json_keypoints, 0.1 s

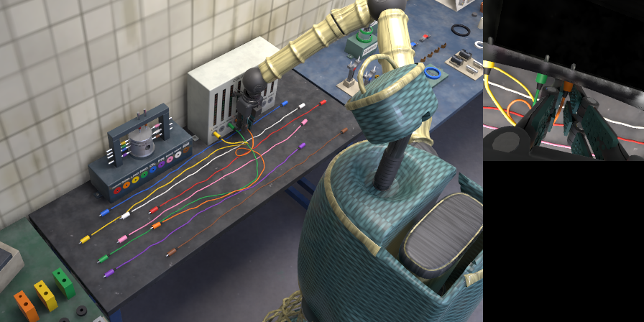R 700 -231 879, 12 0 -99, -2 -100 0, 12. Base. Camera -266 881 2312, 44 -51 -74, -70 -71 7
{"arm": {"points": [685.7, -230.4, 998.5, 700.7, -214.7, 879.4, 700.1, -246.9, 879.4]}, "base": [0.0, 0.0, 0.000]}

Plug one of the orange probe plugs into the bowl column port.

{"arm": {"points": [688.9, -230.7, 1001.9, 707.1, -221.0, 883.2, 706.6, -241.4, 883.2]}, "base": [0.2, 0.0, 0.000]}
